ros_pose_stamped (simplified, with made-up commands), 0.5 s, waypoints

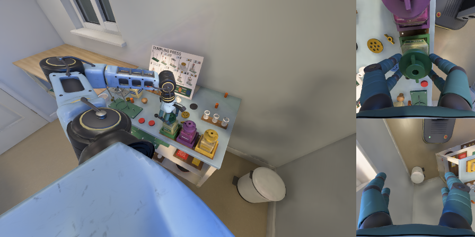R 342 -334 413, 0 0 -100, 0 100 0, 112, tips 19 -66 131, 19 66 131, -19 66 131, -19 -66 131. L 334 381 137, 0 1 -100, -97 -23 0, 50, tips 19 32 130, 19 -34 131, -19 -34 131, -19 32 131. Base. Head 48 52. Camera 101 57 634, 41 46 -79, 74 -67 0
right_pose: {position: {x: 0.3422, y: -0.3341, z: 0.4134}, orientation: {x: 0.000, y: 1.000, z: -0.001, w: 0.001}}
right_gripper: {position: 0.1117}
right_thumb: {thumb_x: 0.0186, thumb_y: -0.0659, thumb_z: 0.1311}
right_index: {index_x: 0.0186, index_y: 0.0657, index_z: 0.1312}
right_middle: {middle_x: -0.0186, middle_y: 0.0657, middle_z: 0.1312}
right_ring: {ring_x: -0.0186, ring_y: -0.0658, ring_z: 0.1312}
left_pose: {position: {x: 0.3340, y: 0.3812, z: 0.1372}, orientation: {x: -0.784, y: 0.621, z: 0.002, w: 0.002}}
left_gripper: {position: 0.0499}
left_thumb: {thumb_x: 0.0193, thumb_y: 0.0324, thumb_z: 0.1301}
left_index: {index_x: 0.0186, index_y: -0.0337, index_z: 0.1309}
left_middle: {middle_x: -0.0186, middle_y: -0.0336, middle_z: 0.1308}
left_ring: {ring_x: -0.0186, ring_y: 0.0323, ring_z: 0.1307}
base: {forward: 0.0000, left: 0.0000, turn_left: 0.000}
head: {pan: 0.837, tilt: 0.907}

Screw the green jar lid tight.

right_pose: {position: {x: 0.3426, y: -0.3345, z: 0.4131}, orientation: {x: 0.000, y: 1.000, z: 0.000, w: 0.001}}
right_thumb: {thumb_x: 0.0186, thumb_y: -0.0658, thumb_z: 0.1312}
right_ring: {ring_x: -0.0186, ring_y: -0.0657, ring_z: 0.1312}
left_pose: {position: {x: 0.3352, y: 0.3803, z: 0.1376}, orientation: {x: -0.780, y: 0.625, z: 0.003, w: 0.001}}
left_gripper: {position: 0.0575}
left_thumb: {thumb_x: 0.0194, thumb_y: 0.0370, thumb_z: 0.1304}
left_index: {index_x: 0.0186, index_y: -0.0383, index_z: 0.1308}
left_middle: {middle_x: -0.0186, middle_y: -0.0382, middle_z: 0.1308}
left_ring: {ring_x: -0.0186, ring_y: 0.0369, ring_z: 0.1309}
base: {forward: 0.0000, left: -0.0001, turn_left: 0.000}
